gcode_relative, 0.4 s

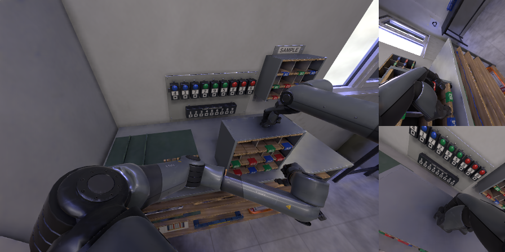R 688 34 280, -14 -7 -99, 76 63 -15, 0, tips 37 64 100, 25 45 63, 6 40 65, -13 37 59. L 604 -100 121, 28 37 -89, -91 39 -12, 24, tips 16 -19 124, 26 -75 125, 6 -44 75, -13 -41 66. Base. Head 37 38. Camera 113 51 644, 63 47 -61, 60 -80 0

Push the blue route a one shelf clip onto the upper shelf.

T1 G91 G1 X0.2 Y0.4 Z0.3
T1 M100 (thumb) -0.5 1.0 -0.5
T2 G91 G1 X-77.3 Y62.2 Z-14.0 A-8.4 B14.7 C18.6 S24.9
T2 M100 (thumb) 1.1 -0.4 -0.3
M100 (base) 0.0 0.0 -0.1
